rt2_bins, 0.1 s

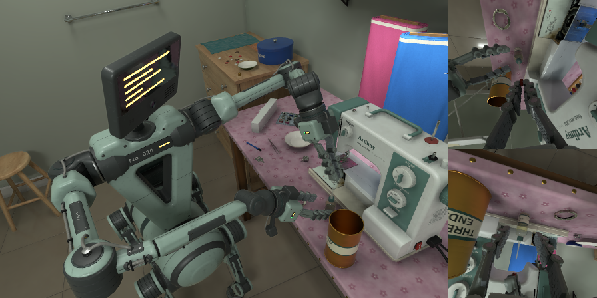R 482 317 820, 15 83 -54, -98 18 0, 55. L 488 362 921, 45 4 -89, -9 100 0, 6. Camera 814 -122 1445, -71 37 -60, 55 82 -14

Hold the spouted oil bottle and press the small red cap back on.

0 128 128 128 128 128 128 133 128 128 128 128 128 128 255
